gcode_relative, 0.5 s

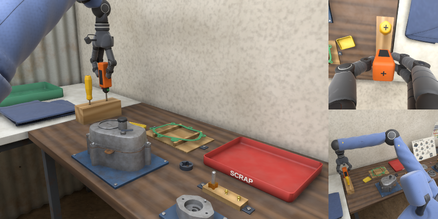R 815 170 1017, -1 0 -100, 16 99 0, 36, tips 0 -29 176, 15 29 177, -15 29 177. Camera 17 -756 1238, 76 57 -31, 60 -80 0

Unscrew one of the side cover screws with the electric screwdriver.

G91 G1 X-12.8 Y-20.9 Z97.4 A-0.2 B0.0 C0.5 S21.5
